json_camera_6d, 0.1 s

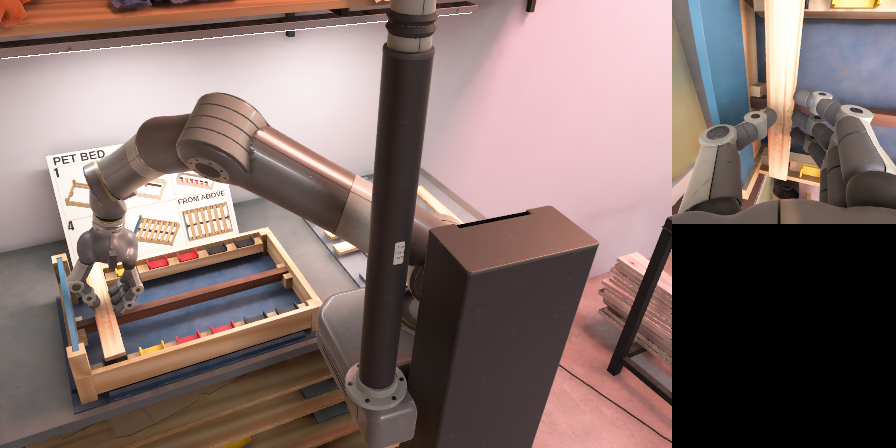R -481 154 1235, -22 85 48, 87 -5 49, 19, tips 0 -22 175, 30 20 177, 0 21 177, -30 21 177. Base. Camera 919, 3 -84 -54
{"arm": {"position": [-0.481, 0.154, 1.235], "rotation": [-0.443, -0.524, 0.727, 0.869, -0.051, 0.492], "gripper": 0.019, "thumb": [0.000, -0.022, 0.175], "index": [0.030, 0.020, 0.177], "middle": [0.000, 0.021, 0.177], "ring": [-0.030, 0.021, 0.177]}, "base": [0.000, 0.000, 0.000]}

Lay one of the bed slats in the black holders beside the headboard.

{"arm": {"position": [-0.481, 0.160, 1.239], "rotation": [-0.443, -0.526, 0.726, 0.869, -0.055, 0.491], "gripper": 0.005, "thumb": [0.000, -0.011, 0.171], "index": [0.030, 0.015, 0.176], "middle": [0.000, 0.016, 0.175], "ring": [-0.030, 0.015, 0.176]}, "base": [0.000, 0.000, 0.000]}
